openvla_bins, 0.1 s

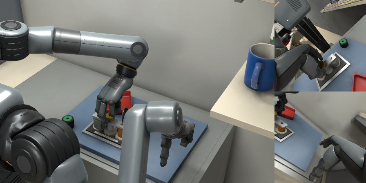R 101 157 1088, -1 81 59, 52 -50 70, 96, tips 17 -13 122, 29 106 123, 6 107 125, -13 40 67. L -85 69 1232, 0 81 59, 63 -46 63, 31, tips 17 -23 123, 26 -71 125, 6 -70 125, -13 -40 67. Camera 885, 1 -81 -59

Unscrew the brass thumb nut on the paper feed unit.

128 128 128 128 128 128 255 128 128 128 128 128 128 128 128 128 128 128 128 128 128 128 128 122 124 33 128 123 128 128 133 128 128 132 128 128 128 128
